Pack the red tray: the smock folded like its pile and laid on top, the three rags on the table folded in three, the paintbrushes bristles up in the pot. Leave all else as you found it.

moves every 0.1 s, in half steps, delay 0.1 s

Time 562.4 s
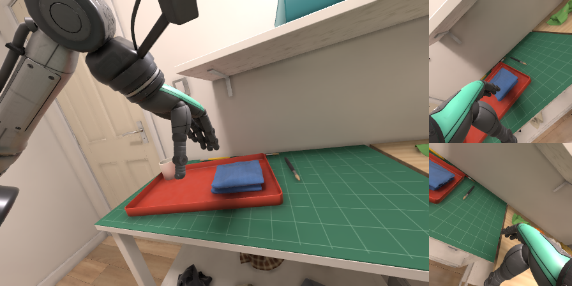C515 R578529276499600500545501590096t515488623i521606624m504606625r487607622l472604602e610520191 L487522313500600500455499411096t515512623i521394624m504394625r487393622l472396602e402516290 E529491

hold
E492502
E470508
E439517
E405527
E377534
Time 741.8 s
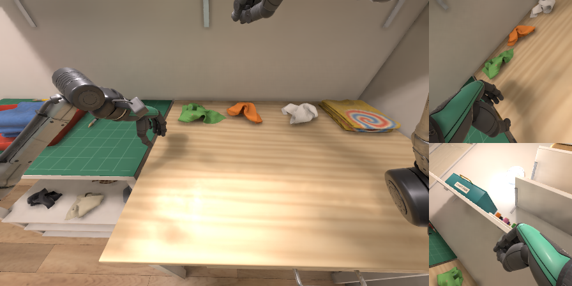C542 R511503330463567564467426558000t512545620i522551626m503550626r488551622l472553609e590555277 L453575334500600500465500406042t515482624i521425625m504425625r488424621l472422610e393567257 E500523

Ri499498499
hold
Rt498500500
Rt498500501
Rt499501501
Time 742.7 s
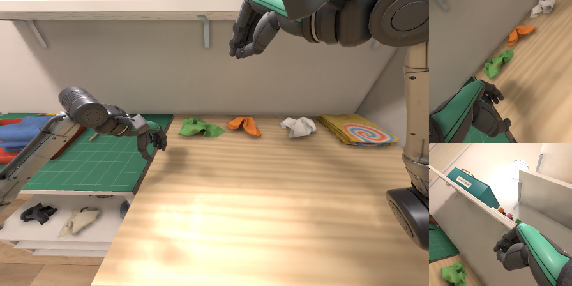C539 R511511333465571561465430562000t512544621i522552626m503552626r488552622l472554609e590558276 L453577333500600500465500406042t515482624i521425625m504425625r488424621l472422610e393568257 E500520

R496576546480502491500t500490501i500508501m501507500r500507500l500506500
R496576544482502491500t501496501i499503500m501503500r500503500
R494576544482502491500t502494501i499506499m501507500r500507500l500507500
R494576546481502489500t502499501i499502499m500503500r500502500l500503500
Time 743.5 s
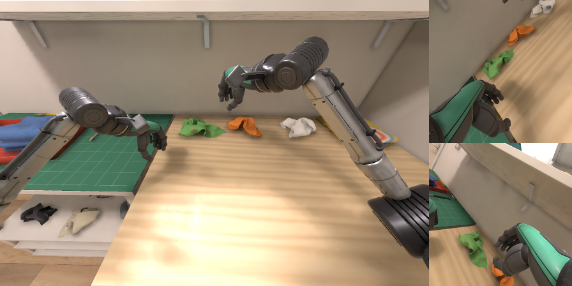C539 R508545352479590538459457580020t514529624i521564626m504564626r488564622l472566609e586562277 L453577333500600500465500406042t515482624i521425625m504425625r488424621l472422610e393568256 E500520

R495568560475504489500t501495500i500505500m500505500r500505500l500505500
R495568560475504489500t501500500i500501500m500501500r500501500l500501500
R497566560475504489500t501495500i500505500m500505500r500505500l500505500
R497562560477504489500t500500501i500501500m500501500r500501500l500500499
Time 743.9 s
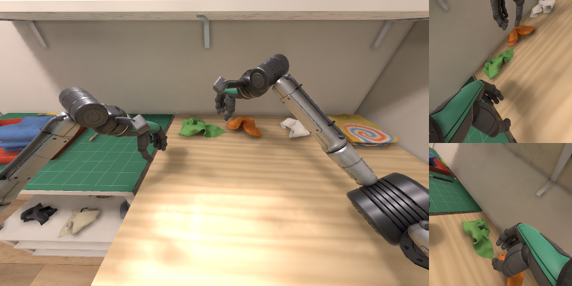C539 R507562366490598519457478588028t515526624i521568626m504568626r487569622l472571610e575559282 L453577333500600500465500406042t515482624i521425625m504425625r488424621l472422610e393568256 E500520

R495560558480504491500t500496500i500504500m500504500r500504500l500504500
R495556554482502493500
R496552548486502495500
R498546544492502494500
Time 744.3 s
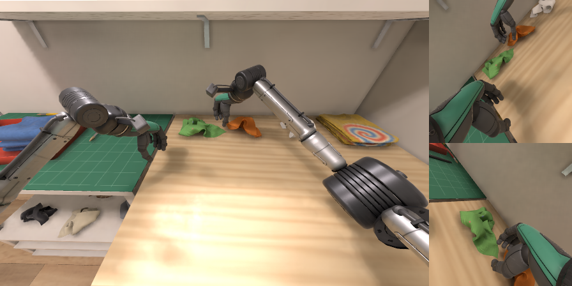C539 R505573376496600506458493590034t515522624i521572626m504572626r487572622l472574609e566555286 L453577333500600500465500406042t515482624i521425625m504425625r488424621l472422610e394568256 E500520

R498542542494500496500
R498538542494500496500
R498528530496500498500
R499512514498500498500
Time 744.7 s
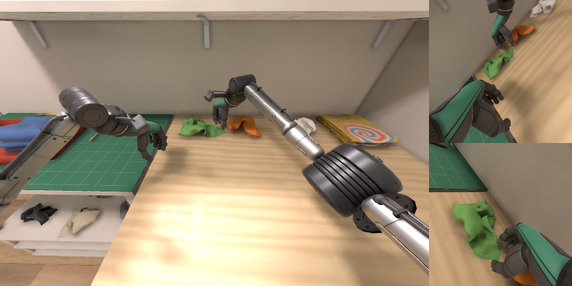C539 R505582384499600500458500591036t515522624i521572626m504572626r487573622l472574610e555550288 L453577333500600500465500406042t515482624i521425625m504425625r488424621l472422610e393568256 E500520

hold
hold
R500500500
R500510504
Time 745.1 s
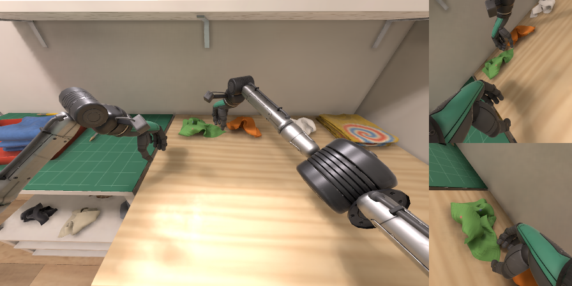C539 R505583385500600500458500591036t515522624i521572626m504572626r487573622l472574610e551547288 L453577333500600500465500406042t515482624i521425625m504425625r488424621l472422610e393568256 E500520

R500520508
R501522510
R502518508
R500514504
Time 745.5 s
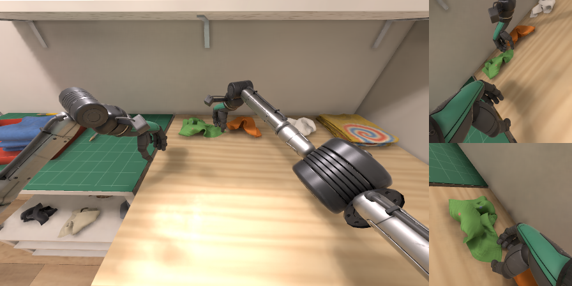C539 R505587386500600499458500591036t515522624i521572626m504572626r487573622l472574610e549547288 L453577333500600500465500406042t515482624i521425625m504425625r488424621l472422610e394568256 E500520

R500514500
R500512500
R502510500
R500508500
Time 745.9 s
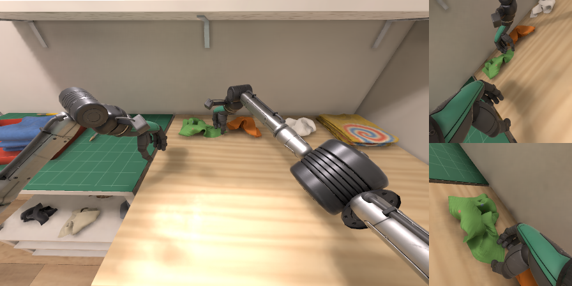C539 R505590387500600500458500591035t515522624i521572625m504572626r487573622l472574610e548547288 L453577333500600500465500406042t515482624i521425625m504425625r488424621l472422610e394568256 E500520

hold
Ri499500500
Rm501501500
R502506498
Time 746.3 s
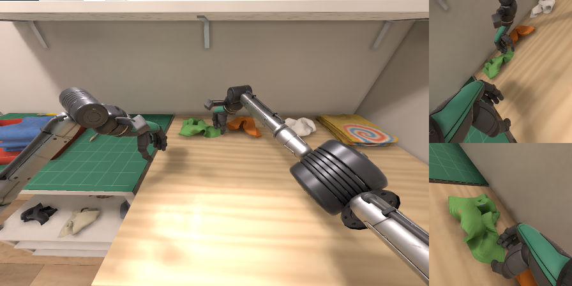C539 R504590387500600501458499591035t515522624i521571625m504571625r487573622l472574610e548548288 L453577333500600500465500406042t515482624i521425625m504425625r488424621l472422610e394569257 E500520

Rt500503500i500497500m500497500r500496500l500497500
Rt500505500i500496500m500495500r500495500l500496500
Rr500495500l500495500
Rt500504500i500495500m500495500r500495500l500495500
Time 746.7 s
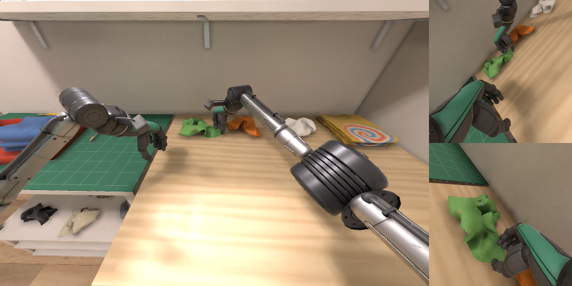C539 R505590387500600501458499591028t515526624i521569625m504568625r487568622l472571610e548548288 L453577333500600500465500406042t515482624i521425625m504425625r488424621l472422610e394569257 E500520

Rt500503500m500495500r500495500l500494500
Rt500503500i500495500m500495500r500495500l501494500
Rt500504500i500495500m500495500r500495500l501494500
Rt500504500i500495500m500495500r500495500l500494500
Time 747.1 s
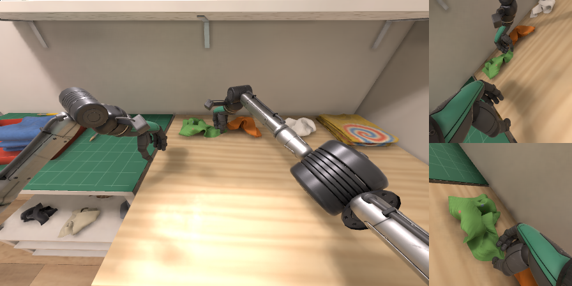C539 R505590387500600501458499591020t515529624i521565625m504563625r487563622l472564610e548548288 L453577333500600500465500406042t515482624i521425625m504425625r488424621l472422610e394569257 E500520

Rt500504500i500495500m500495500r500495500l500494500
Rt500504500i500495500m500495500r500495500l500494500
Rt500504500i500495500m500495500r500495500l500494500
Rt500504500i500494500m500495500r500494500l500494500
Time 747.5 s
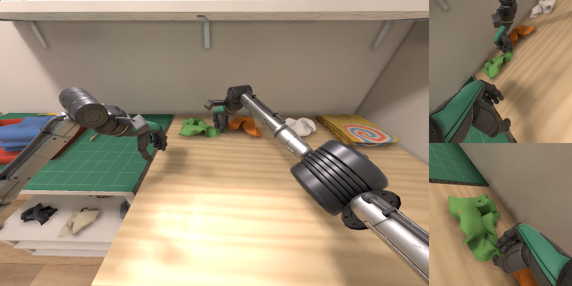C539 R505590387500600501458499591009t515534624i521559626m504556625r487556622l472556610e548548288 L453577333500600500465500406042t515482624i521425625m504425625r488424621l472422610e394569257 E500520

Rt500505500i500494500m500495500r500494500l500494499
Rt500505500i500493500m500495500r500494500l500495499
Rt500506500i500492499m500494500r500495500
Rt500506500i500491498
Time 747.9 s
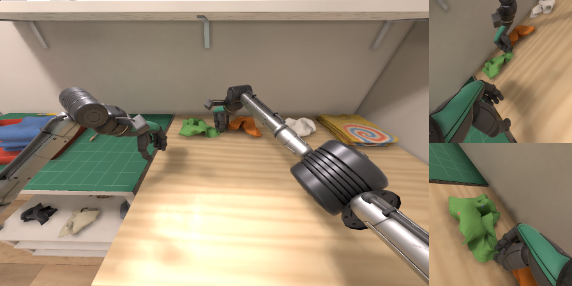C539 R505590387500600501458499591001t515537625i521555627m504551626r487549622l472549609e548548288 L453577333500600500465500406042t515482624i521425625m504425625r488424621l472422610e394569257 E500520

Rt500508499
Rt501512496i500491497m500495497
Rt502524490i499485494m501492495
Rt504534484i497479491m501489494
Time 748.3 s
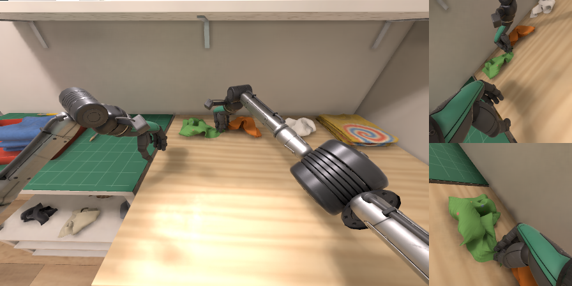C539 R505590387500600500458500591000t515537626i522552626m504550627r487547622l472549609e548548288 L453577333500600500465500406042t515482624i521425625m504425625r488424621l472422610e394569257 E500520

Rt504535483m501488494
Rt504535483
Ri496481491
hold
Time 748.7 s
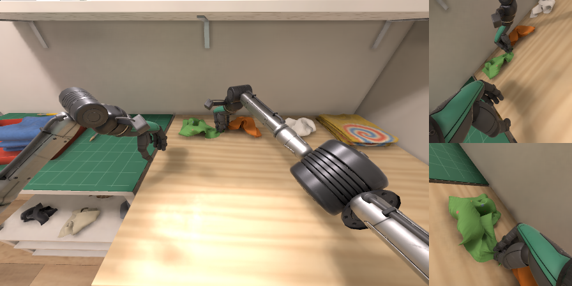C539 R505590387500600500458500591000t515538625i522550626m502549626r487547622l472549609e548548288 L453577333500600500465500406042t515482624i521425625m504425625r488424621l472422610e394569257 E500520

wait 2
R502496498
R502486494
R499476490
R499472488
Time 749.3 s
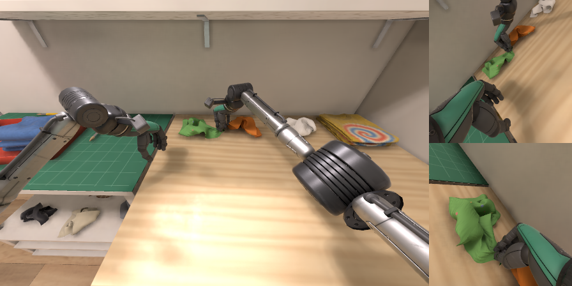C539 R505588386500600500458500591000t515539625i521551626m502549626r487547622l472549609e549548288 L453577333500600500465500406042t515482624i521425625m504425625r488424621l472422610e394568256 E500520

R499472488
R499472490
R499474490
R500474492
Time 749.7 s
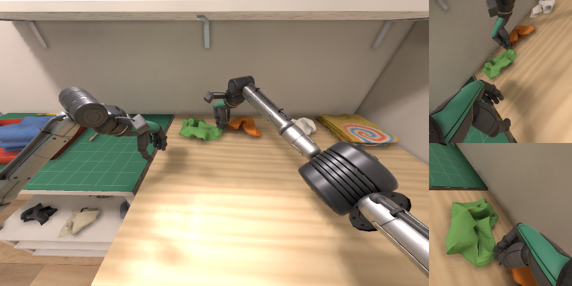C539 R505582384500600500458500591000t515539625i521551626m502549626r487547622l472549609e552549288 L453577333500600500465500406042t515482624i521425625m504425625r488424621l472422610e393568256 E500520

R500484494
hold
hold
hold
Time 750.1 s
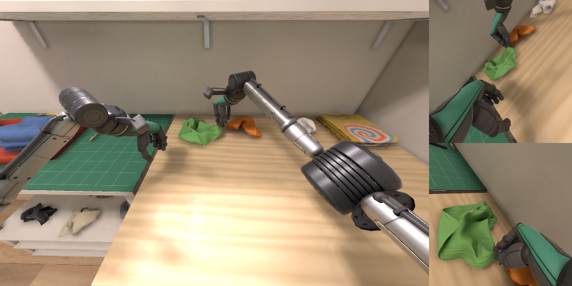C539 R505579383500600500458500591000t515539625i521551626m502549626r487547622l472549609e554548288 L453577333500600500465500406042t515482624i521425625m504425625r488424621l472422610e394568256 E500520

hold
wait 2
R501480484506498504500
R502462466514496507500e563534487
R504454456516496507500
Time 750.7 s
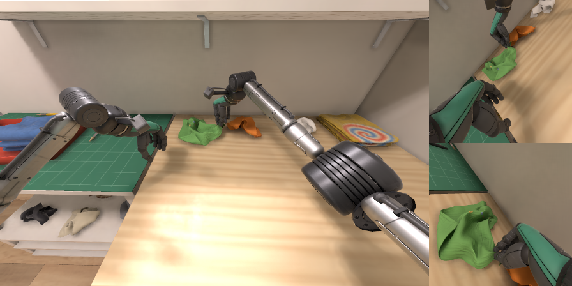C539 R505577381498600503457497590000t515539625i521551626m502549626r487547622l472549609e560552287 L453577333501600500465500406042t515482624i521425625m504425625r488424621l472422610e394568256 E500520

R504454456516494507500
R502454456516494507500
R504452458516496507500
R506450456516496509500
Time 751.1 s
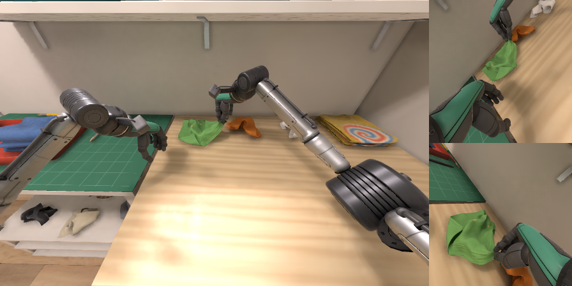C539 R506567373492598515454483587000t515539625i521550626m502549626r487547622l472549609e571558284 L453577334501600500465500406042t515482624i521425625m504425625r488424621l472422610e394569256 E500520

R508446456516496509500
R510444453516498509500
R510444453516498509500
R510446455516498509500
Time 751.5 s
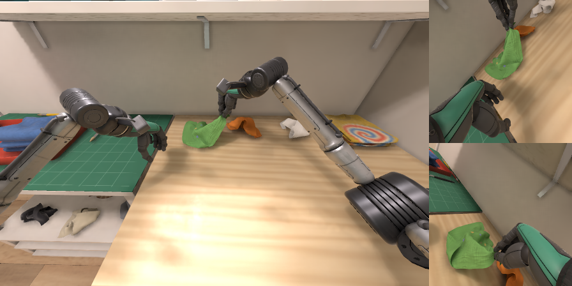C539 R507557365486596526455470584000t515539625i521550626m502549626r487547622l472549609e578561281 L453577334500600500465500406042t515482624i521425625m504425625r488424621l472422610e393569256 E500520

R510446455518498509500
R510444455518498509500
R510444455518496509500
R508444458516496509500e529498484
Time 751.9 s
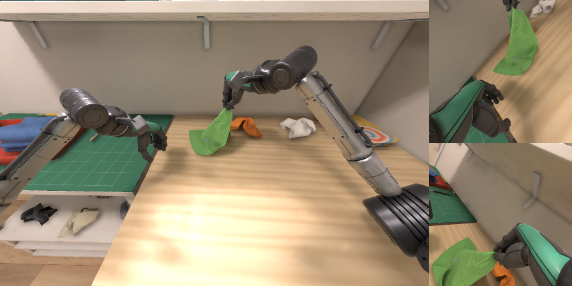C539 R510544355478589540456455578000t515539625i521550626m502549626r487547622l472549609e586563276 L453577334500600500465500406042t515482624i521425625m504425625r488424621l472422610e393569256 E500520

R508444460516498509500
R510442461516498509500
R510442459514498507500
R510442459514498507500
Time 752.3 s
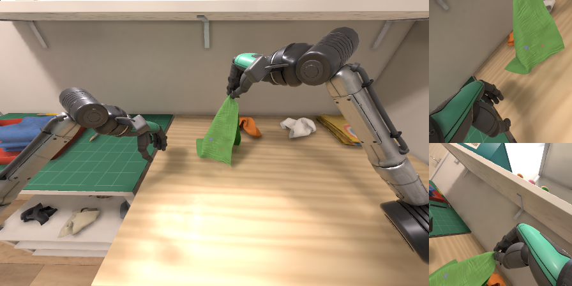C539 R512533348471583548459444571000t515539625i521550626m502548626r487547622l472549609e590563274 L453577333500600500465500406042t515482624i521425625m504425625r488424621l472422610e393568256 E500520

R508440462516498509500
R508442464516498509500
R508442462516498509500
R510442461514496509500
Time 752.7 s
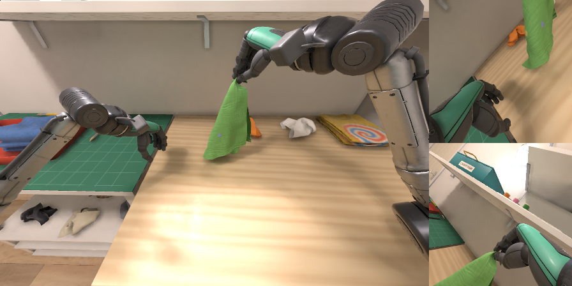C539 R514519340465574558462432563000t515539625i521550626m502548626r487547622l472549609e594562272 L453577333500600500465500406042t515482624i521425625m504425625r488424621l472422610e393568256 E500520

R508446464514496507500
R505464478
R502486492504500502500
hold
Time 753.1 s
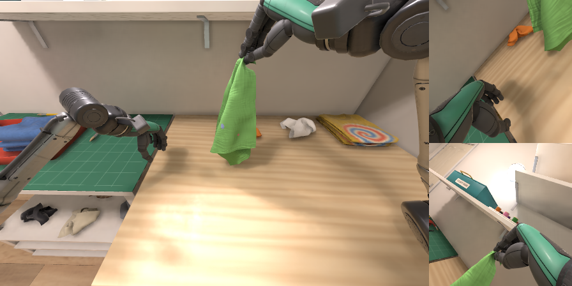C539 R516510334461567563465426557000t514539625i521550626m502548626r487547622l472549609e595561272 L453577333500600500465500406042t515482624i521425625m504425625r488424621l472422610e393569257 E500520

hold
hold
hold
hold
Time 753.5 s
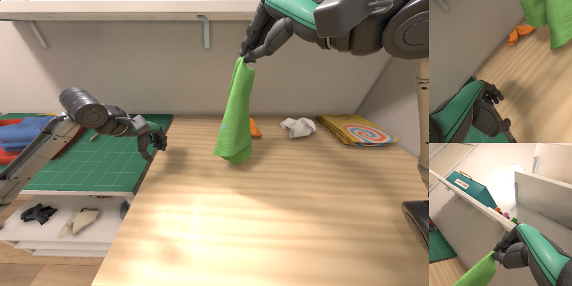C539 R516510334460567563465425557000t514539625i521550626m502548626r487547622l472549609e595561272 L453577333500600500465500406042t515482624i521425625m504425625r488424621l472422610e393568256 E500520

hold
hold
hold
hold
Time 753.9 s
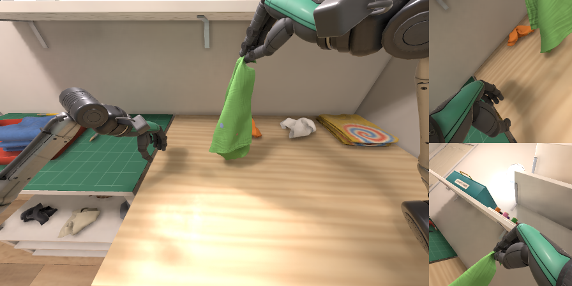C539 R516510334460567563465425557000t514539625i521550626m502548626r487547622l472549609e595561272 L453577333500600500465500406042t515482624i521425625m504425625r488424621l472422610e393568256 E500520

hold
hold
hold
hold
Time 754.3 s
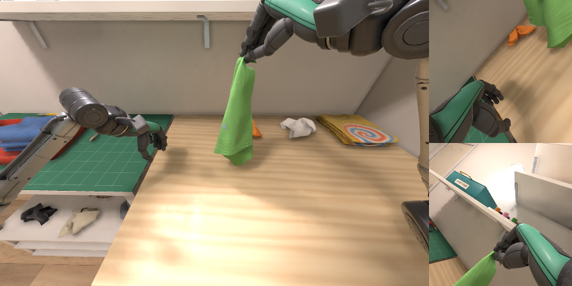C539 R516510334460567563465425557000t514539625i521550626m502548626r487547622l472549609e595561272 L453577333500600500465500406042t515482624i521425625m504425625r488424621l472422610e393568256 E500520

hold
hold
hold
hold
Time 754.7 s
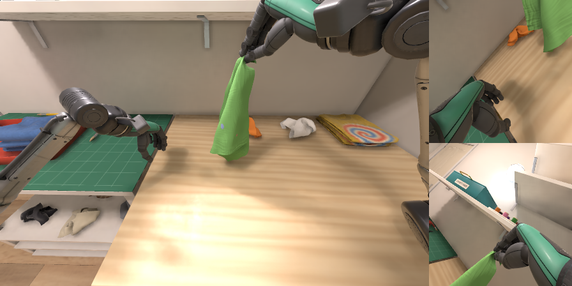C539 R516510334460567563465425557000t514539625i521550626m502548626r487547622l472549609e595561272 L453577333500600500465500406042t515482624i521425625m504425625r488424621l472422610e393569256 E500520

hold
hold
hold
hold
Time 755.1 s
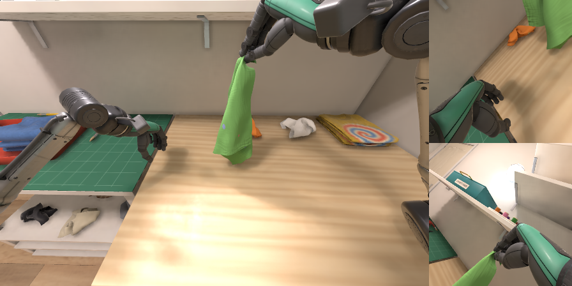C539 R516510334460567563465425557000t514539625i521550626m502548626r487547622l472549609e595561272 L453577333500600500465500406042t515482624i521425625m504425625r488424621l472422610e393569256 E500520

hold
hold
hold
hold
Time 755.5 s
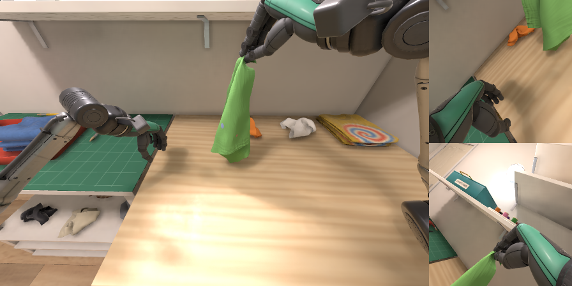C539 R516510334460567563465425557000t514539625i521550626m502548626r487547622l472549609e595561272 L453577333500600500465500406042t515482624i521425625m504425625r488424621l472422610e393569256 E500520

hold
hold
hold
hold
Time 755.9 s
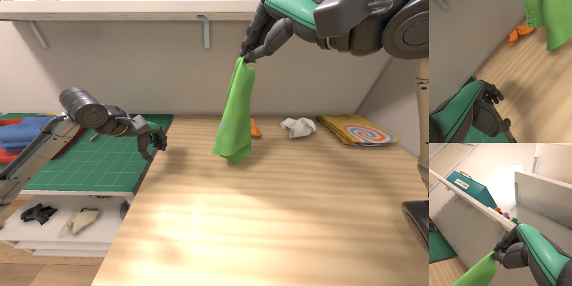C539 R516510334460567563465425557000t514539625i521550626m502548626r487547622l472549609e595561272 L453577333500600500465500406042t515482624i521425625m504425625r488424621l472422610e393569256 E500520

hold
hold
hold
hold
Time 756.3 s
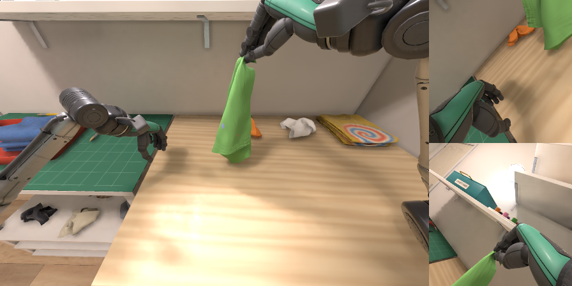C539 R516510334460567563465425557000t514539625i521550626m502548626r487547622l472549609e595561272 L453577333500600500465500406042t515482624i521425625m504425625r488424621l472422610e393569256 E500520

hold
hold
hold
hold
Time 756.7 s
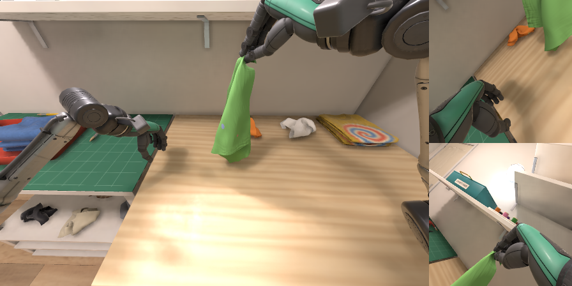C539 R516510334460567563465425557000t514539625i521550626m502548626r487547622l472549609e595561272 L453577333500600500465500406042t515482624i521425625m504425625r488424621l472422610e393569256 E500520

hold
hold
hold
hold
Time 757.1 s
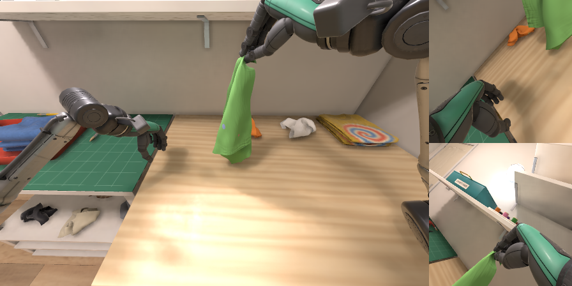C539 R516510334460567563465425557000t514539625i521550626m502548626r487547622l472549609e595561272 L453577333500600500465500406042t515482624i521425625m504425625r488424621l472422610e393569256 E500520

hold
hold
hold
hold
